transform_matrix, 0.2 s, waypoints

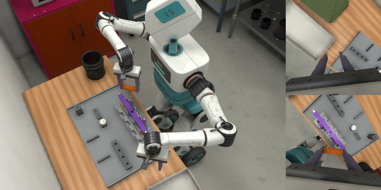R 333 2 248, 0 0 -100, 72 -70 0, 79. L 428 426 208, 0 0 -100, 74 -67 0, 50. Base. Camera 652 873 1464, -24 -53 -81, -88 47 -5
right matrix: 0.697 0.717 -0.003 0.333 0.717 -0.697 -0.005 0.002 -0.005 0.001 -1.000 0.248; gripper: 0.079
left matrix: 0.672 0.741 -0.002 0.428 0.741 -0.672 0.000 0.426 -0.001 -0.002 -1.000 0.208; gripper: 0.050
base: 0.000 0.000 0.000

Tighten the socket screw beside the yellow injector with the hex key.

right matrix: 0.697 0.717 -0.002 0.333 0.717 -0.697 -0.004 0.002 -0.004 0.001 -1.000 0.246; gripper: 0.069
left matrix: 0.672 0.741 -0.002 0.428 0.741 -0.672 0.000 0.426 -0.002 -0.002 -1.000 0.208
